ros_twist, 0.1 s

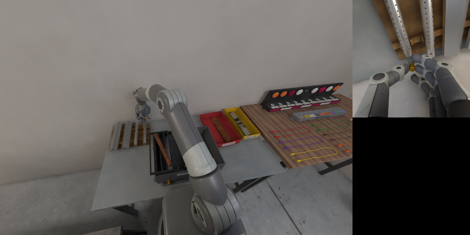R 754 289 57, 17 11 -98, 31 94 16, 11, tips 0 -16 175, 30 10 177, 0 19 178, -30 10 176. Base. Camera 20 142 788, 68 -12 -72, -18 -98 0

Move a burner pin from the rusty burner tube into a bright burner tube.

twist: {linear: {x: -0.002, y: 0.001, z: -0.043}, angular: {x: 0.00, y: 0.00, z: 0.00}}
gripper: {position: 0.000}
thumb: {thumb_x: 0.000, thumb_y: 0.000, thumb_z: 0.000}
index: {index_x: 0.000, index_y: 0.000, index_z: 0.000}
middle: {middle_x: 0.000, middle_y: 0.000, middle_z: 0.000}
ring: {ring_x: 0.000, ring_y: 0.000, ring_z: 0.000}
cmd_vel: {linear: {x: 0.000, y: 0.000}, angular: {z: 0.00}}
